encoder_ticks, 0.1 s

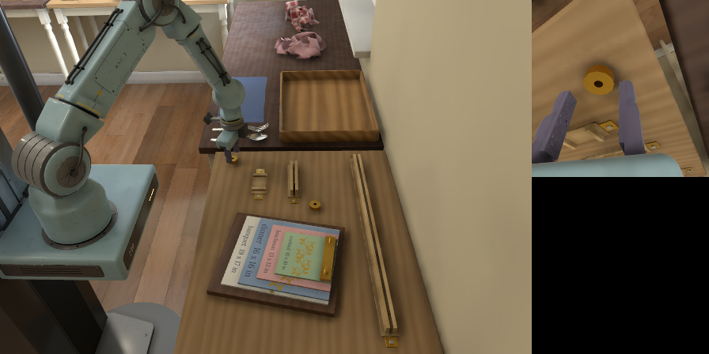R joints -61 52 -14 107 20 27 38, 375 385 36, 2 0 -100, 29 96 0, 45. Torso joints 582. Base. Camera 544 -650 819, -6 75 -65, 100 4 -4
1356,2645,1892,3265,2271,2353,2481,45,582,0,0,2048

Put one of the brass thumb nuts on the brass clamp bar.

1366,2665,1906,3263,2280,2337,2475,5,582,0,0,2048
